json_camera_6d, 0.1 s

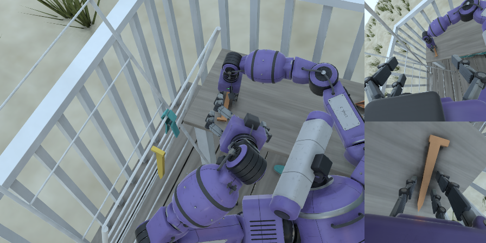R 198 -98 1723, 2 51 86, -98 -18 13, 45. L 155 -17 1072, 6 -45 89, 92 37 12, 128. Camera 2054, -14 -54 -83
{"right": {"position": [0.198, -0.098, 1.723], "rotation": [-0.220, 0.844, -0.490, -0.975, -0.180, 0.127], "gripper": 0.045}, "left": {"position": [0.155, -0.017, 1.072], "rotation": [0.379, -0.816, -0.436, 0.923, 0.366, 0.116], "gripper": 0.128}}

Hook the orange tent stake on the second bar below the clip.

{"right": {"position": [0.199, -0.096, 1.728], "rotation": [-0.223, 0.843, -0.489, -0.975, -0.183, 0.129], "gripper": 0.036}, "left": {"position": [0.155, -0.017, 1.072], "rotation": [0.379, -0.816, -0.436, 0.923, 0.367, 0.116], "gripper": 0.128}}
